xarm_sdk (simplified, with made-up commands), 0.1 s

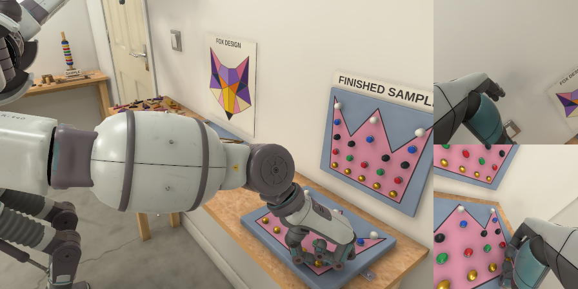R 601 -854 861, -1 -1 -100, 78 -62 0, 1, tips 24 43 133, 27 72 135, 9 56 79. L 561 94 1345, 36 3 -93, -93 1 -36, 119, tips 22 14 152, 30 -130 154, 6 -130 154. Base. Camera 249 -1147 1346, 39 80 -46, 89 -45 -3
right.set_servo_cartesian([601.5, -854.0, 861.2, 180.0, 0.5, 51.4])
right.set_gripper_position(6)
right.move_thumb(23.7, 42.8, 132.8)
right.move_index(26.9, 72.1, 135.2)
right.move_middle(9.0, 56.0, 78.6)
left.set_servo_cartesian([560.9, 93.7, 1345.1, -159.0, 1.9, -89.6])
left.set_gripper_position(850)
left.move_thumb(21.5, 13.5, 151.9)
left.move_index(29.9, -129.7, 153.6)
left.move_middle(5.8, -130.2, 154.5)
base.move(0.0, 0.0, 0.0)

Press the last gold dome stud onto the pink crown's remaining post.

right.set_servo_cartesian([601.5, -854.0, 862.2, 180.0, 0.6, 51.3])
right.set_gripper_position(4)
right.move_thumb(23.7, 42.8, 132.3)
right.move_index(26.9, 71.5, 134.7)
right.move_middle(9.0, 55.1, 79.3)
left.set_servo_cartesian([561.0, 93.7, 1345.1, -159.0, 1.9, -89.6])
